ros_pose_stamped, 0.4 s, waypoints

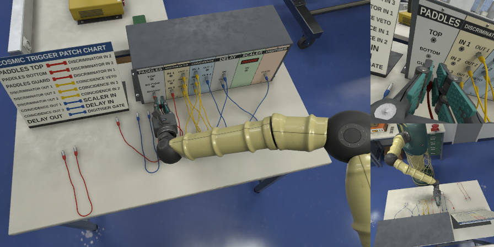R 1004 -338 153, 81 -47 -34, -50 -87 1, 10. Camera 594 -68 989, 31 -31 -90, -67 -74 2
pose: {position: {x: 1.0042, y: -0.3375, z: 0.1534}, orientation: {x: 0.792, y: -0.210, z: 0.554, w: 0.151}}
gripper: {position: 0.0105}

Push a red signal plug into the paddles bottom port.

pose: {position: {x: 1.0199, y: -0.3309, z: 0.1478}, orientation: {x: 0.791, y: -0.208, z: 0.556, w: 0.148}}
gripper: {position: 0.0001}
